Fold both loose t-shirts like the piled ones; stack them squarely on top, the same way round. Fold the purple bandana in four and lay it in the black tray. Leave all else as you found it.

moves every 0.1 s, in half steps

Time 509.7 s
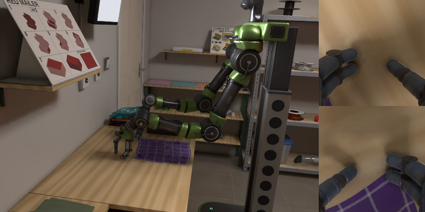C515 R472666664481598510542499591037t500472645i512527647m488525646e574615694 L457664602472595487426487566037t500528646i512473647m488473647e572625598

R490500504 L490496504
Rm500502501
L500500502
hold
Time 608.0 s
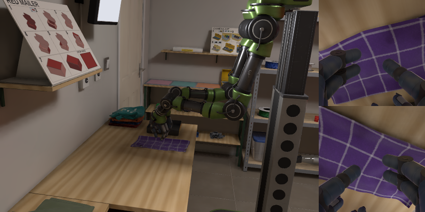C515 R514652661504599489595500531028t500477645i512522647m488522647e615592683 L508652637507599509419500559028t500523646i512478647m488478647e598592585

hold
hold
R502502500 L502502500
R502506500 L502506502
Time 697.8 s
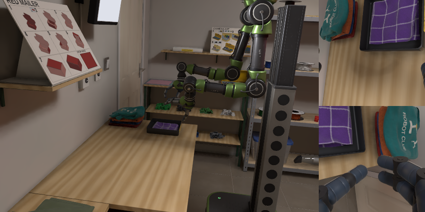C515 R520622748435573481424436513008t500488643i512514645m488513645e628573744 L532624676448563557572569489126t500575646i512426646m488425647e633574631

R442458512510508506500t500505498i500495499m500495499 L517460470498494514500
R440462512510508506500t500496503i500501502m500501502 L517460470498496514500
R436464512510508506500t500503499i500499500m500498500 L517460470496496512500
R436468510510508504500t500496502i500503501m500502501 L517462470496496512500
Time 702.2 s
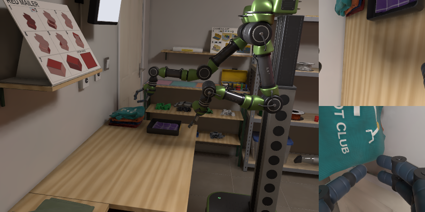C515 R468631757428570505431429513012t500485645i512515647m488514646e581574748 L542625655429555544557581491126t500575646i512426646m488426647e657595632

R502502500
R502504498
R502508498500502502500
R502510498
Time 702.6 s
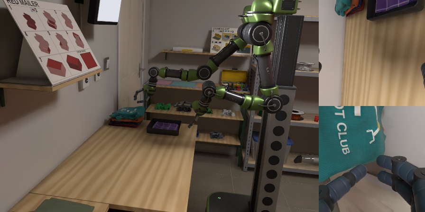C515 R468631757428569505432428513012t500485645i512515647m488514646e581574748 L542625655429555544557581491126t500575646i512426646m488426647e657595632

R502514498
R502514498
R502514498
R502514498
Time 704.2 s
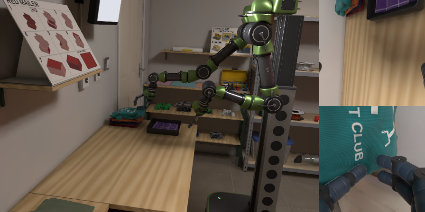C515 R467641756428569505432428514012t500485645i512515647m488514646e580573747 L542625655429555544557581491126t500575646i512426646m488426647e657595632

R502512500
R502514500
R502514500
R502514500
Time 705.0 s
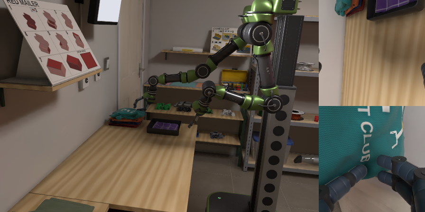C515 R467646756428569505432428514012t500485645i512515647m488514646e579572747 L542625655429555544557581491126t500575646i512426646m488426647e657595632

Rt500499500
hold
hold
hold
R504490500t500493501i500506500m500506501
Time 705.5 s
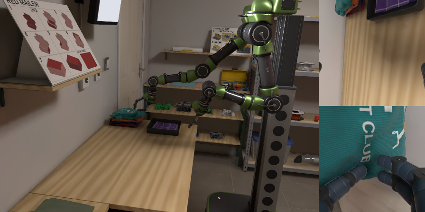C515 R467647756428569505432428514013t500484645i512515647m488514646e578571747 L542625655429555544557581491126t500575646i512426646m488426647e657595632

R504482500t500482500i500514500m500515500
R504468500t500471499i500521500m500522500
R506456500t500464497i500524500m500525500
R506442498t500460494i500528500m500527500
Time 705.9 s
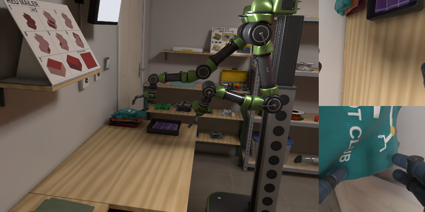C515 R468642756428569505432428514069t500452645i512538647m488539647e580573747 L542625655429555544557581491126t500575646i512426646m488426647e657595632

R510432498t500459492i500528500m500527500
R514428498t500459489i500528499m500523500
R522428499i500518500m500518500
R530432497t500493500i500511500
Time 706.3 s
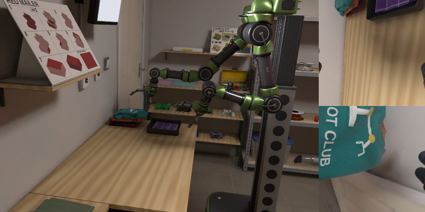C515 R470631756428569505432428514126t500407634i512569647m488567647e583576747 L542625655429555544557581491126t500575646i512426646m488426647e657595632

R542438497t500511508i500507499m500509499
R550444495t500517510
R556450496t500513507
R562458494i500501500
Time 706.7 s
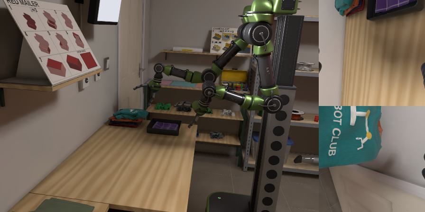C515 R477622755428569505432428514126t500423644i512574646m488574646e590582746 L542625655429555544557581491126t500575646i512426646m488426647e657595632

R566466494t500503502
R570476494
R574486494
R576492494498498502500
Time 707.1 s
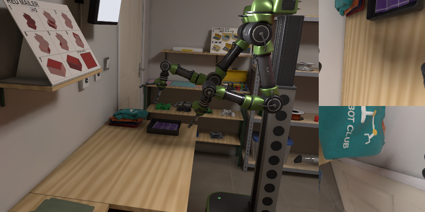C515 R488619754428569505432428514126t500424646i512574647m488574646e599587746 L542625655429555544557581491126t500575646i512426646m488426647e657595632

R576494494498498504500
R576496496498498504500
R576496496498496504500
R576496496498496504500
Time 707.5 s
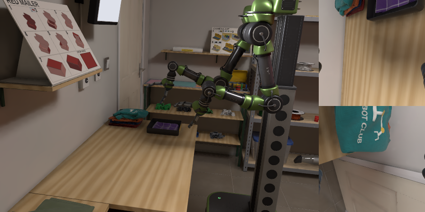C515 R500618753426568503433427513126t500424646i512574647m488574646e610593745 L542625655429555544557581491126t500575646i512426646m488426647e657595632

R576496496496496506500
R576498494496496506500
R576498494496496506500
R576498494496496506500
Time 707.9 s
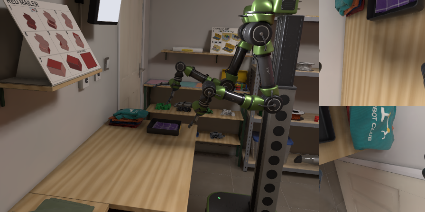C515 R511618753424565500435425514126t500424646i512574647m488574646e622597744 L542625655429555544557581491126t500575646i512426646m488426647e657595632

R576498494496496506500
R576498492496496506500
R576500490
R576500490498496504500
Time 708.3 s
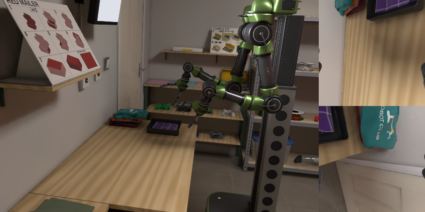C515 R523618751423563497437423514126t500424646i512574647m488574646e634599743 L542625655429555544557581491126t500575646i512426646m488426647e657595632

R576502490498496504500
R574504490498494504500
R574508488496496504500
R574510488496494504500
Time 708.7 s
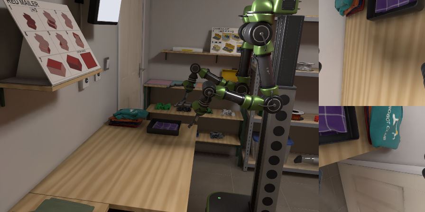C515 R535619750421561494438422513126t500424646i512574647m488574646e646600741 L542625655429555544557581491126t500575646i512426646m488426647e657595632

R576512488496496504500
R574514490498494504500
R572514488498494506500
R568514490
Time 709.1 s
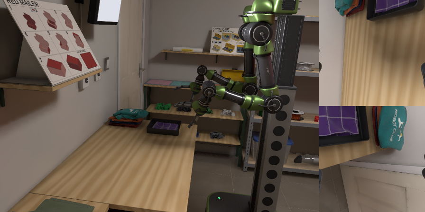C515 R546621748420559491440421513126t500424646i512574647m488574646e659599738 L542625655429555544557581491126t500575646i512426646m488426647e657595632

R562514490498496504500
R550510493
R538508495498496502500
R522504497
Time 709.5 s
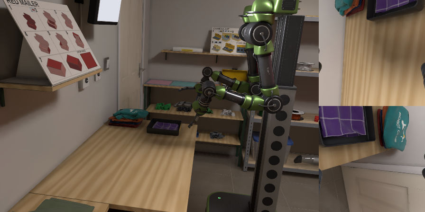C515 R554623747419558489441420512126t500424646i512574647m488574646e669597735 L542625655429555544557581491126t500575646i512426646m488426647e657595632

hold
hold
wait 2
R496498504t500509500i500491500m500491500 L500498498
R488494510t500512500i500488500m500487500 L498494498500500502500
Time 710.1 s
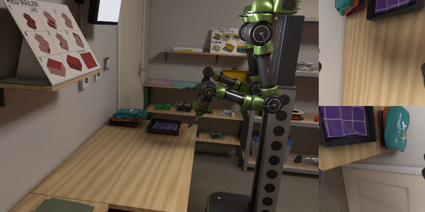C515 R554623747419558488441420512126t500427646i512572647m488572647e670596734 L542625655429555544557581491126t500575646i512426646m488426647e657595632

R476490515498498502500t500511500i500489500m500488500 L494490498500498504500
R463486523t500510499i500490499m500489499 L490486500
R453480529498496502500t500510500i500490500m500495500 L488484500500498506500
R445478533498494502500t500504500i500496500m500495500 L486482498500496508500
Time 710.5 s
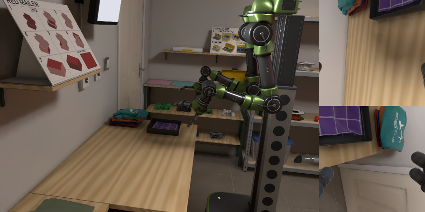C515 R549621750419557487441420512098t500442646i512556647m488557646e664598735 L541623655428554543556582491126t500575646i512426646m488426647e656595632

R441476536498494502500t500504500i500496500m500496500 L486480498500496508500
R439476536498494504500t500504500i500497500m500495500 L486478498500496508500
R439474538t500502500i500498500m500498500 L484478498500496508500
R441474536498494504500t500505500i500496500m500495500 L484478498500496508500
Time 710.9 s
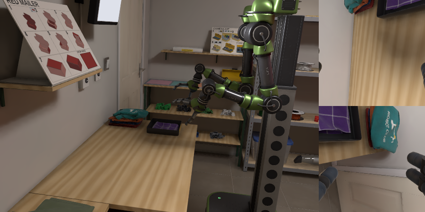C515 R540618755419556484442419511089t500446646i512553647m488552646e652600739 L538620654425551542553585492126t500575646i512426646m488426647e655595632

R441474538t500500499i500500499m500501500 L484478498500496508500
R441474538498494502500t500499500i500501500m500501500 L486478498500498508500
R439474538498494502500t500498500 L486478498500498510500
R439474536498494504500i500501500 L486478498500498510500
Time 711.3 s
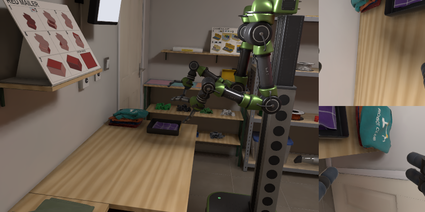C515 R530614761419555480443419511089t500446646i512553647m488552646e640600743 L536617654422547540549587493126t500575646i512426646m488426647e654596632

R439474536498494504500 L486478498500496510500
R441474538498496504500 L484478498500496508500
R441474538498496504500 L484478498500496508500
R441474536498496504500 L484478498500496508500
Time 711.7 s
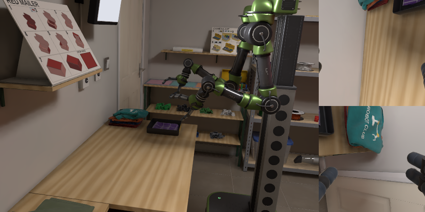C515 R520610767418553477444418510090t500446646i512553646m488552646e629598748 L533614654419544539545589493126t500575646i512426646m488426647e653596632

R439474536498496504500 L486478498500496508500
R439474536498494504500 L486478498500496508500
R439474538 L486478498500496508500
R441474538498494504500 L486478498500498510500
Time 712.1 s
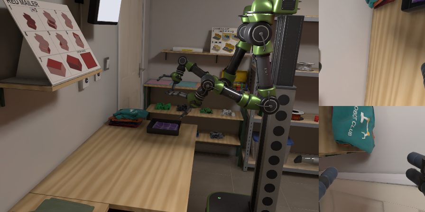C515 R510606773418551474445417510090t500446646i512553646m488552646e619595754 L530610653416540537541591494126t500575646i512426646m488426647e652596631

R441474536 L486478498500498510500
R441474536500496504500 L486478498500498510500
R441474536500496504500 L484478498500496508500
R441474536498494504500 L484478498500496508500
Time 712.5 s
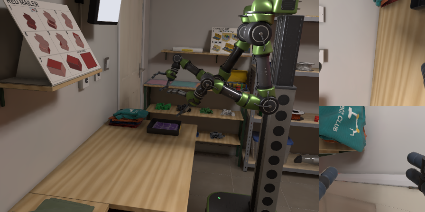C515 R500603779418549472447416509090t500446646i512553646m488552646e609591759 L527607653414536536537593494126t500575646i512426646m488426647e651597631

R445476535498496504500 L486480498500496508500
R451478531498496504500 L488482498
R461482523 L492486498500498506500
R472484517500498502500 L494488496
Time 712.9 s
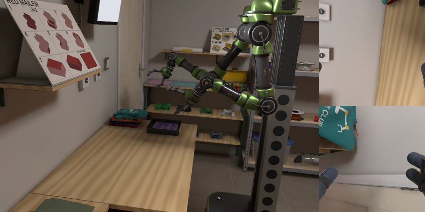C515 R492599784418547469448415509090t500446646i512553646m488552646e601585764 L525604653412533534534594495126t500575646i512426646m488426647e650597631

R484490510
hold
R498496502
hold
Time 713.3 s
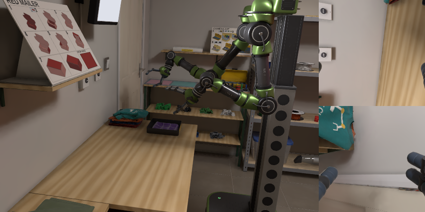C515 R490598785418547468448415508090t500446646i512553646m488552646e599584766 L524603652412532534533594495126t500575646i512426646m488426647e650597631

hold
hold
B501500500
B508500500
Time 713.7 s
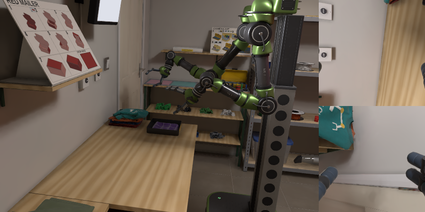C515 R489598785418547469448415508090t500446646i512553646m488552646e599584766 L524603652412532534532594495126t500575646i512426646m488426647e649597631

B521501500
B532501500
B536501500
B532501501
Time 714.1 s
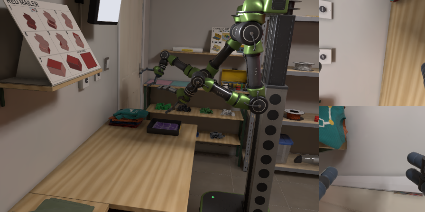C515 R476599787418547469448415508090t500446646i512553646m488552646e587584767 L511603654412532534533594495126t500575646i512426646m488426647e638597633

B520501501
L512494498
hold
hold
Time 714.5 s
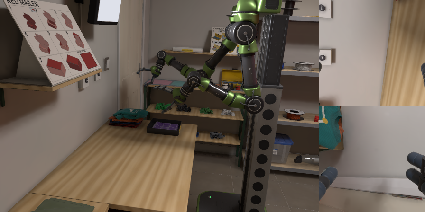C515 R474598787417547468448415508090t500446646i512553646m488552646e583584768 L509603654411532534532595495126t500575646i512426646m488426647e634597633

hold
hold
hold
hold
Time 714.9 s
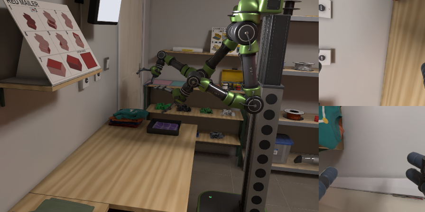C515 R472599787418547468448415508090t500446646i512553646m488552646e582584768 L507604655412533534533594495126t500575646i512426646m488426647e633597633

hold
hold
hold
hold
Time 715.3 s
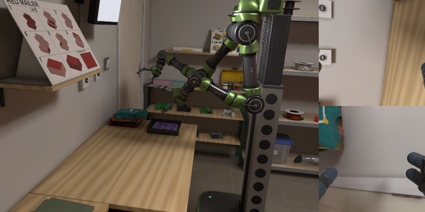C515 R473598787418547468448415508090t500446646i512553646m488552646e583584768 L508603654412532534532594495126t500575646i512426646m488426647e633597633

hold
hold
R502506498e500506500 L502506498e500508500
R504516498e500520500 L504518498e500520500
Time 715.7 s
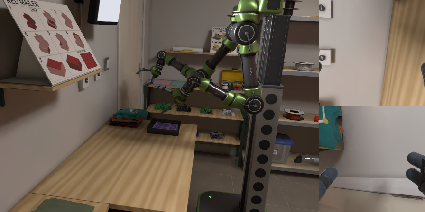C515 R473599787418547468448415508090t500446646i512553646m488552646e582584768 L508604654412532534533594495126t500575646i512426646m488426647e633597633

R504534498e500536500 L504534498e498536500
R502550500e500548500 L502550498e500548500
R502564500e502556500 L502566500e502554500
R502568500e502558500 L500568500e502556500
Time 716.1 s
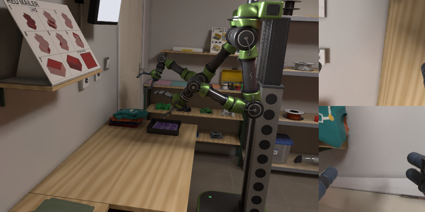C515 R473607787418547468448415508090t500446646i512553646m488552646e583590768 L508612654412532534533594495126t500575646i512426646m488426647e633603633

R502560498e500558500 L502562500e500556500
R502558498e500556500 L502558498e500556500
R502552498e498554500 L504554498e498556500
R502552498e498554500 L502554498e498556500
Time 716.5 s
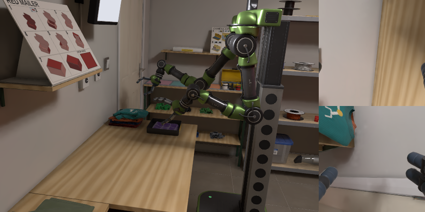C515 R473617787418547468448415508090t500446646i512553646m488552646e583599768 L508621654412532534533594495126t500575646i512426646m488426647e634612633

R502552500e498554500 L502552498e498556500
R502554500e498554500 L502554500e498556500
R502554500e498554500 L502554500e498556500
R502552498e498554500 L502552500e498556500
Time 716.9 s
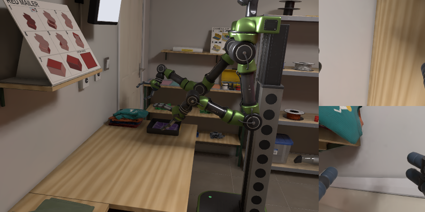C515 R473625787418547468448415508090t500446646i512553646m488552646e583608768 L508630655412532534533594495126t500575646i512426646m488426647e634621633

R502552498e498554500 L502554498e498556500
R502546498e496554502 L502548498e496558500
R502536498e496550502 L502538498e492554500
hold
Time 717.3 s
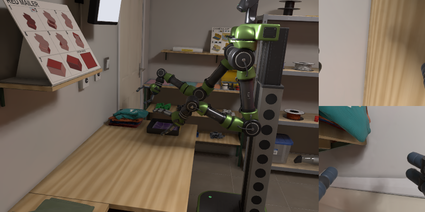C515 R473632787418547468448415508090t500446646i512553646m488552646e583617768 L508637654412532534533594495126t500575646i512426646m488426647e634630633

hold
hold
hold
hold
R498506498
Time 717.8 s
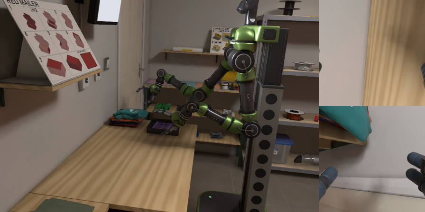C515 R473633787418547468448415508090t500446646i512553646m488552646e583619768 L508638654412532534533594495126t500575646i512426646m488426647e633632633

R494510498
R486518496
R482524494
R476530489
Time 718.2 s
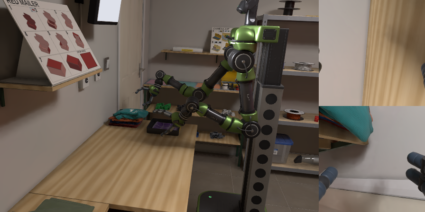C515 R471636787418547468448415508090t500446646i512553646m488552646e582618768 L508638654412532534533594495126t500575646i512426646m488426647e633632633

R470534487
R466536485
R464536485
R464534483
